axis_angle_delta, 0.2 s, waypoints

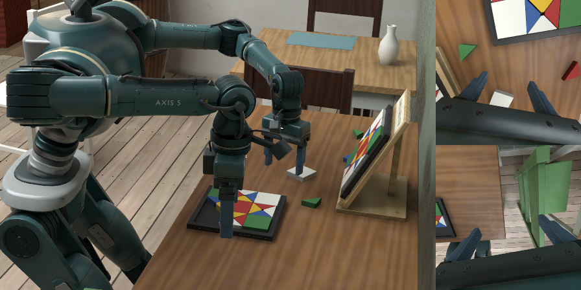R 386 -428 220, 0 0 -100, 0 -100 0, 110. L 484 90 67, 1 0 -100, -85 52 -1, 77. Base. Camera 449 -1470 818, -7 91 -41, 100 9 2

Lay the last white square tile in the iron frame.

right position: 0.0 0.0 0.0
left position: 4.7 7.3 -1.2; rotation: 0.00 0.01 -1.00 8.6
base: 0.0 0.0 0.0
